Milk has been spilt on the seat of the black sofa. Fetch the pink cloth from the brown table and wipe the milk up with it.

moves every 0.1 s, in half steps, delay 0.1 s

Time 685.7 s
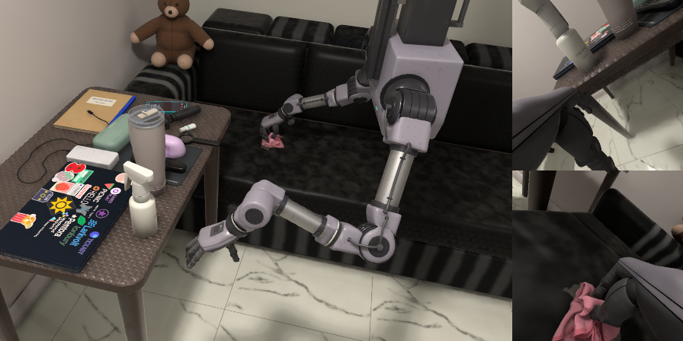C538 R530815716500600501400500509004t509531625i521549625m505552626r489547622l472548609e614724677 L487746471500600500600500496096t515512623i526395624m505394625r484394622l460398603e588724467

R456480505
R474454505
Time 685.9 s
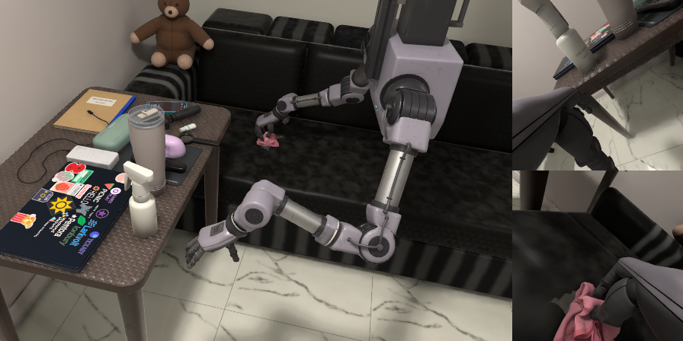C538 R525814717500600500400500509004t509531625i521549625m505552627r489547622l472548609e607725677 L487746471500600500600500496096t515512623i526395624m505394625r484394622l460398603e588724467

R488428509
R492414514
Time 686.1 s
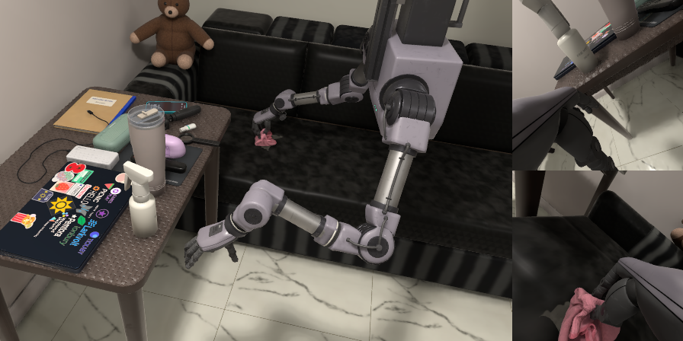C538 R522810717500600500400500509004t509531625i521549625m505552627r489547622l472548609e607724678 L486746470500600500600500496096t515512623i526395624m505394625r484394622l460398603e588724467

R488402513
R483392512
